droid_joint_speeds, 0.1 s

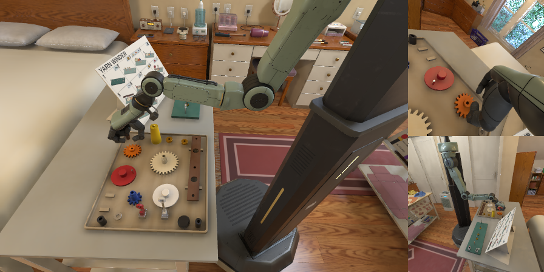R joints -62 11 87 10 -62 -17, 307 526 64, 0 0 -100, 23 97 0, 12, tips 22 34 128, 23 79 130, 8 52 90, -13 48 80. Torso joints 713. Base. Camera -282 526 630, 62 -35 -70, -45 -89 5

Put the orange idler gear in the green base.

[0.01, -0.01, -0.08, 0.01, 0.08, -0.02, 0.89, 0.000, 0.000, 0.000, 0.000, 0.000, 0.000, 0.000, 0.000, 0.000, 0.000, 0.000, 0.000, -0.001, 0.000, 0.000, 0.00]
